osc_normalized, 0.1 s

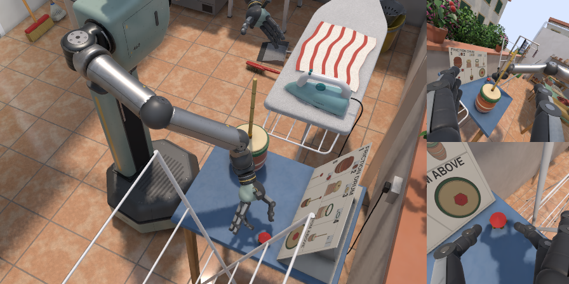R 779 -236 86, 61 -38 -70, -53 -85 0, 57, tips 0 -38 145, 23 102 129, 0 36 146, -23 101 131. L 467 259 413, 63 -77 -7, -70 -60 39, 126, tips 0 76 145, 23 -74 147, 0 -74 147, -23 -74 147. Base. Camera 1017 -853 1364, -35 50 -79, 83 56 -1

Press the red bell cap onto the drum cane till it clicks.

[0.004, -0.002, -0.004, 0.000, 0.000, 0.000, 0.09, 0.000, 0.000, 0.000, 0.000, 0.000, 0.000, 0.000, 0.000, 0.000, 0.000, 0.000, 0.000, 0.000, 0.000, 0.000, 0.000, 0.000, 0.000, -1.00, 0.000, 0.000, 0.000, 0.000, 0.000, 0.000, 0.000, 0.000, 0.000, 0.000, 0.000, 0.000, 0.000, 0.000, 0.000]
